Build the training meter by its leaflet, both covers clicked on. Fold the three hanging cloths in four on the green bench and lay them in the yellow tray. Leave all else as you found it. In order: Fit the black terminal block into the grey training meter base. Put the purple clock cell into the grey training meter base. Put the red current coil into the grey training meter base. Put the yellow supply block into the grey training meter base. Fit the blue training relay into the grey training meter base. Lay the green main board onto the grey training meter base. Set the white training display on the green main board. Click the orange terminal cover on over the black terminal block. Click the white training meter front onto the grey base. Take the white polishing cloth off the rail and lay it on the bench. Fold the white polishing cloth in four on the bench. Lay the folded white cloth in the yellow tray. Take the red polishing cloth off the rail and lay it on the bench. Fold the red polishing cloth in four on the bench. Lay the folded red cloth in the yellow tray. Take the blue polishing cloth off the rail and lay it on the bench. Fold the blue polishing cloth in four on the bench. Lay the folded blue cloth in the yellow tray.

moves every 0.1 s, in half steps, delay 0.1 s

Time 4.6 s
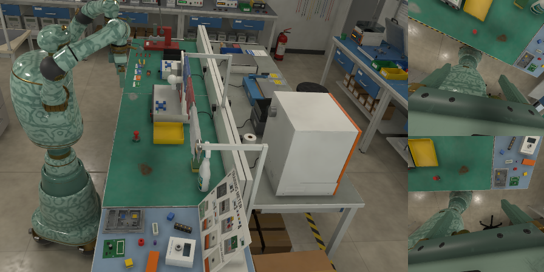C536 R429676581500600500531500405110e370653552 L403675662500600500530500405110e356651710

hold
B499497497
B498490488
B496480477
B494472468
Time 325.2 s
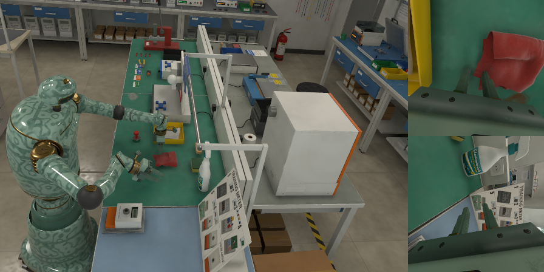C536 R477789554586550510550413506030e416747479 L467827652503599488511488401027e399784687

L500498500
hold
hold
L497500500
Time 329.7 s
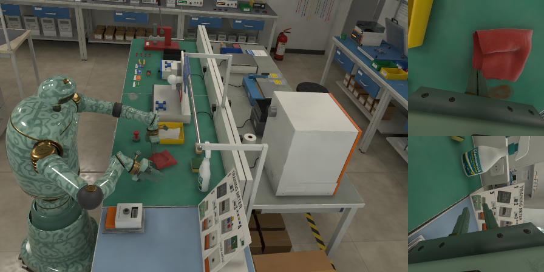C536 R477789554586550510550413506030e416747479 L458821643506599488538486408001e396782692

L501474492496492498500
L502474489496492498500
L502474486496492498500e503496498
L501476484493492497500
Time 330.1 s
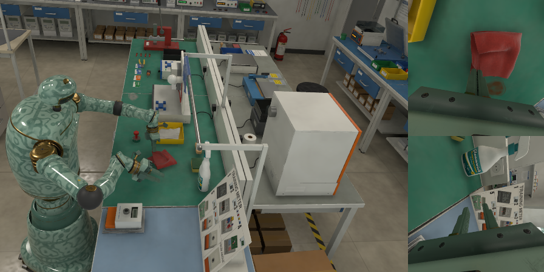C536 R477789554586550510550413506030e416747479 L458815641509599485543483411001e397779692

L501478484493490497500
L501478484495490496500
L500478483495490496500
L498480480496490498500
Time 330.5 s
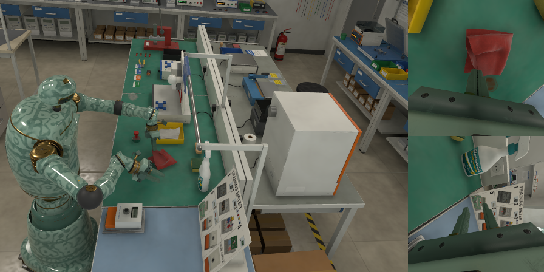C536 R477789554586550510550413506030e416747479 L459811638512598482548479415001e398779692

L498484480496490498500
L495486479499490498500
L492488479499492498500
L494490482500494500500
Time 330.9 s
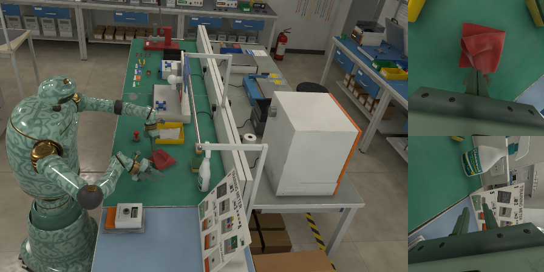C536 R477789554586550510550413506030e416747479 L458808634515597481554476419001e399777692

L496494488500494500500
L497496492
L498498497
hold
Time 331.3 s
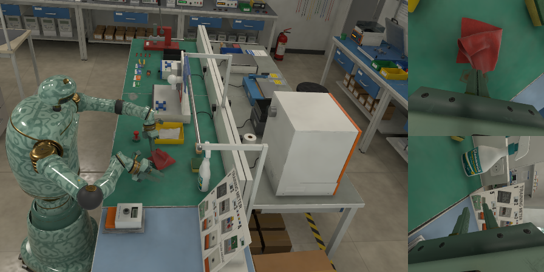C536 R477789554586550510550413506030e416747479 L458807631516597482557476422001e400776691

hold
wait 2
L494504502
L491508504501498502500
L486512505502496503500
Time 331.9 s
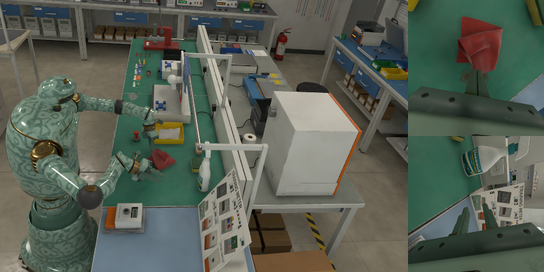C536 R477789554586550510550413506030e416747479 L457807631516597482557476422001e400776691

L483514507502496503500
L481518508504496502500
L484518509504496502500
L487520509504498502500
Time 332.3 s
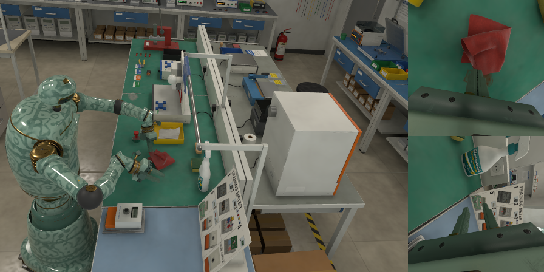C536 R477789554586550510550413506030e416747479 L454811633514598484560479423001e398777693

L487520509502498503500
L489520508503498505500
L490520510505498504500e493514500
L491522509
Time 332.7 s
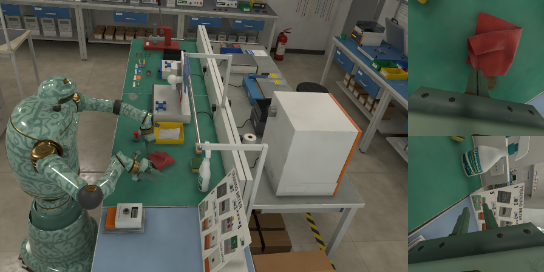C536 R477789554586550510550413506030e416747479 L452815635512598487562482423001e397779694

L493524507504498502500
L496522508
L496522508504500502500
L496524508
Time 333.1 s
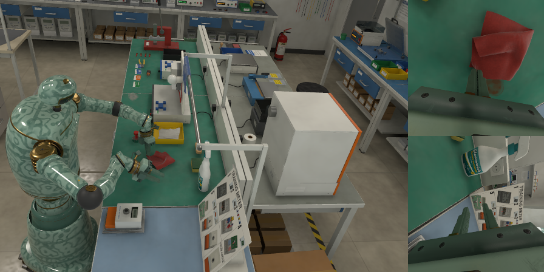C536 R477789554586550510550413506030e416747479 L450820637511599489563485423001e395782693

L497524507502500503500
L499518506
L500512503501500502500
hold
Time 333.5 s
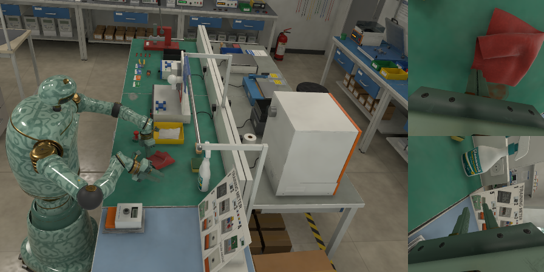C536 R477789554586550510550413506030e416747479 L450825638509599491563488423001e394784693

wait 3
L500500500
L502502503
L504504502
L504504502502500499510
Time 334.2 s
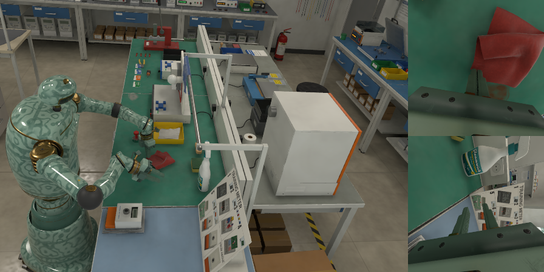C536 R477789554586550510550413506030e416747479 L451825638509599491563488423001e394784693

L501502504502500499507
hold
L496498505
L496498505500500500510
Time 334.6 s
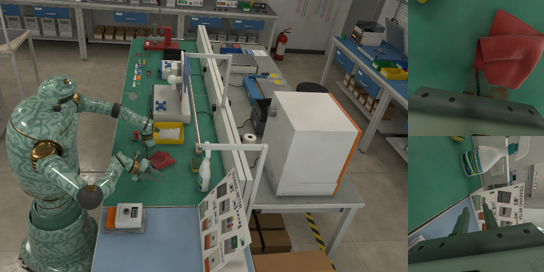C536 R477789554586550510550413506030e416747479 L451826639509599492563488423006e394784693

L496498505
L495498503500500500506
L493496507
L491496509
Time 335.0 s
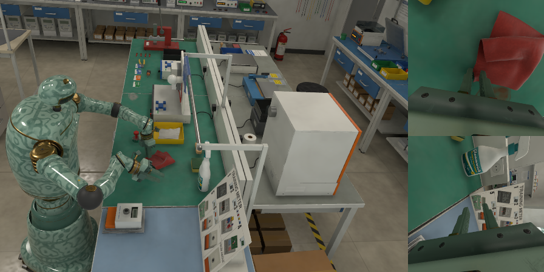C536 R477789554586550510550413506030e416747479 L450826640509599492563488423017e393784694

L493496510
L493496510
L493496510
L491496509500500500503
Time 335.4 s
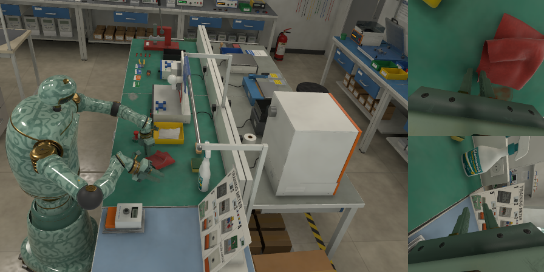C536 R477789554586550510550413506030e416747479 L449825642509599492563488423017e392783696

L490496510
L493494510500500500503
L500482510502500503500
L507470507505500504504
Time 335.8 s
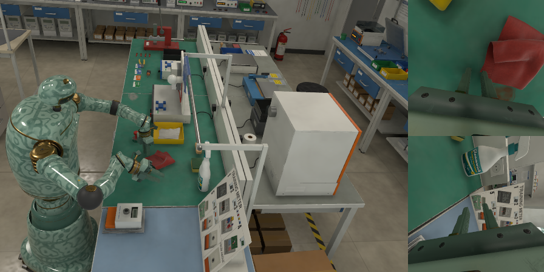C536 R477789554586550510550413506030e416747479 L447824644509599492563488423023e390783698

L514464502505500504500
L516464501506500505500
L520466501506500505500
L524472500505500504503
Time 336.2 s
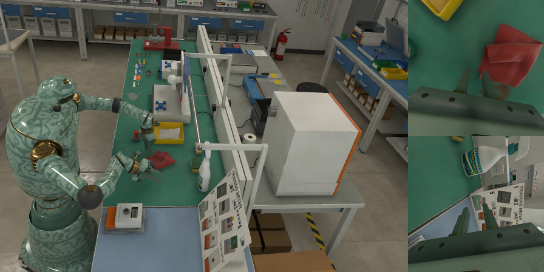C536 R477789554586550510550413506030e416747479 L450818645506600495563493422027e395777697

L529474496505500504500
L530476498505500504500e528484473
L530476498505500504500
L528478498
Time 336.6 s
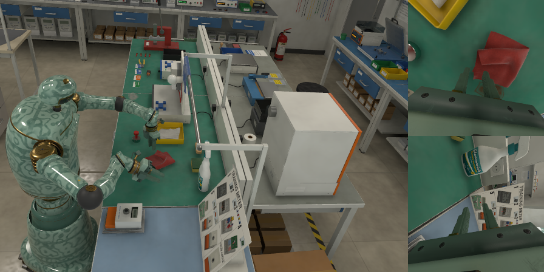C536 R477789554586550510550413506030e416747479 L456812645503600499563498422030e401772693

L518484497503498500500
hold
hold
hold
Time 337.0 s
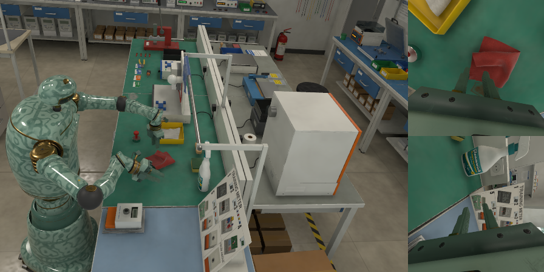C536 R477789554586550510550413506030e416747479 L460809644501600501564500423030e404769689

L500502500500508500500
L501504502500518500500
L502504503500528500500
L502506503500532500500
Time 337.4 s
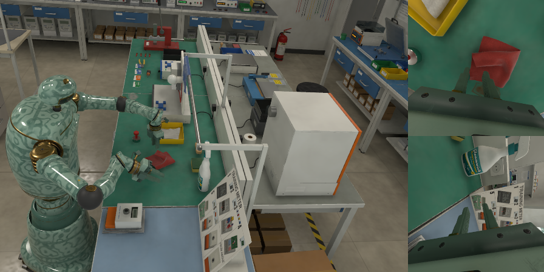C536 R477789554586550510550413506030e416747479 L460810644501600501559500419030e404770689

L504506502500534500500
L505508504500536500500
L505506504500536500500
L504506502501536502500e499518488
